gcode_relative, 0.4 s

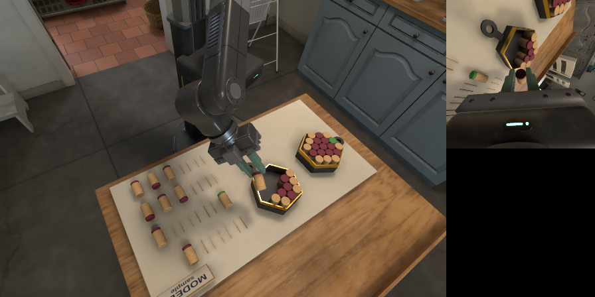R 469 -417 130, 63 18 -76, 61 49 62, 22. Base. Camera 565 -695 632, -32 45 -83, 77 63 4

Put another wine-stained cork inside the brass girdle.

G91 G1 X11.5 Y20.3 Z4.0 A20.8 B9.7 C-19.1 S0.4
